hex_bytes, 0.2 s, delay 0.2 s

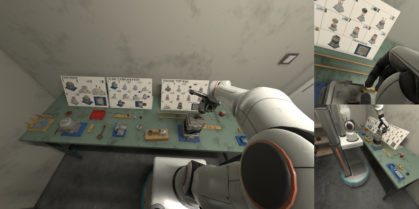R 291 590 417, -10 97 -21, 44 23 87, 3, tips 24 49 154, 26 85 156, 9 62 105, -14 57 93, -30 56 84. Base. Head 3 49. Camera 1634, 0 76 65, 100 0 0

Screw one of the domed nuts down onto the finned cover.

80780D8017F6766564FA3800800800800800800800800800800800800800800800800800800800800
